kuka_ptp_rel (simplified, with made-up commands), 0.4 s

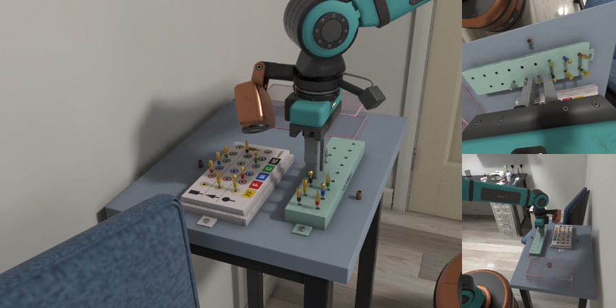R joints -54 -2 115 0 68 36, 379 444 44, 0 0 -100, -32 95 0, 17. Camera -24 1024 442, 63 -62 -47, -72 -69 -5

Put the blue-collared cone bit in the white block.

PTP_REL {A1 -0.01, A2 -0.01, A3 -0.05, A4 0.01, A5 0.16, A6 0.00}
GRIP(7.3)
